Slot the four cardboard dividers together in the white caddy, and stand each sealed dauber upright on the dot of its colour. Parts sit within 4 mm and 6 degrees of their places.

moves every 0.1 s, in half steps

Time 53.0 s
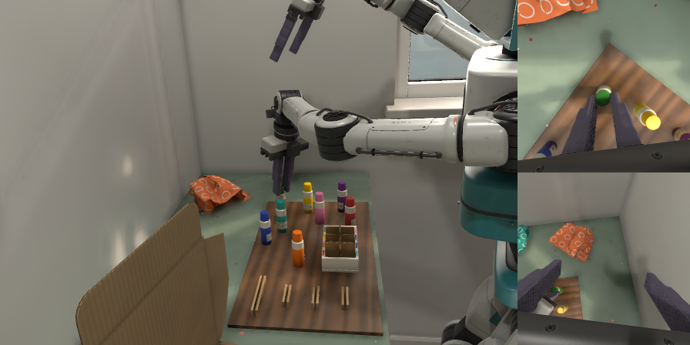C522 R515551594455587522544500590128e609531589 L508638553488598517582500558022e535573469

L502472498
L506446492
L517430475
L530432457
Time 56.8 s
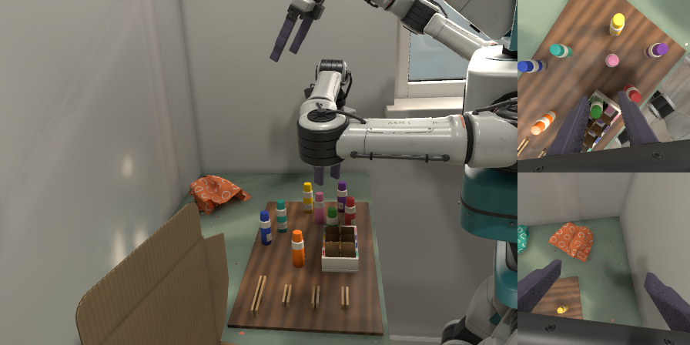C522 R515551594455587522544500590128e610531589 L535619525495600506582500558045e525565448

L487538586486500491500
L490554554492500496500
L495558520
L496538502
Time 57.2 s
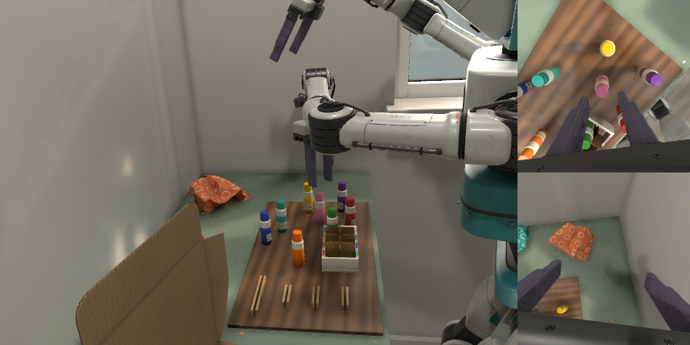C522 R515551594455587522544500590128e610531589 L534628537500600499582500558045e531568463

hold
hold
hold
L500524498
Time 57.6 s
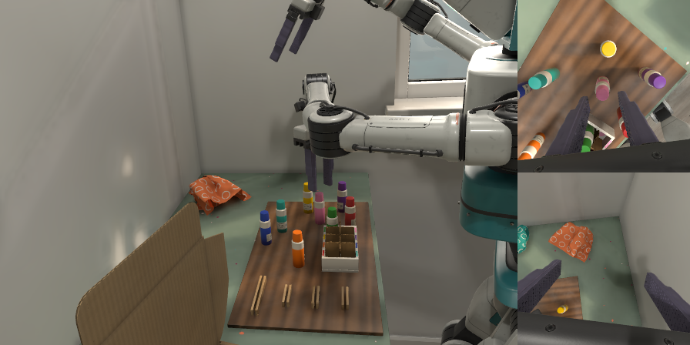C522 R515551594455587522544500590128e610531589 L533630537500600500582500558045e531569462

L500544496
L500540496
L500524498
L500512500
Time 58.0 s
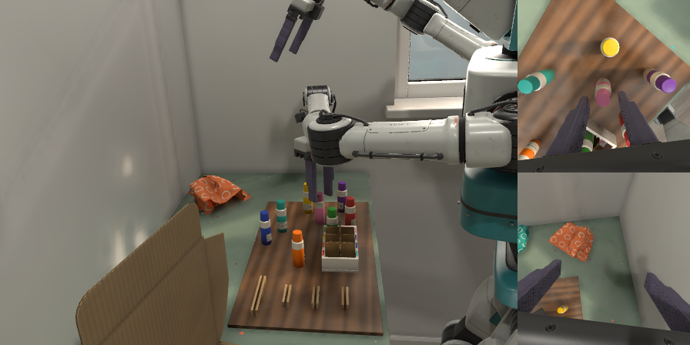C522 R515551594455587522544500590128e609531589 L533638537500600500582500558045e531573461

hold
hold
L500500500500500500474
hold
hold
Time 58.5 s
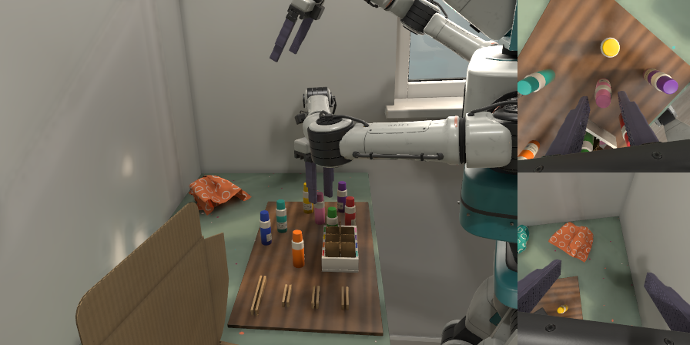C522 R515551594455587522544500590128e610531589 L533638537500600500582500558040e531573461

hold
hold
hold
L500498500500500500496
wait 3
L500468500
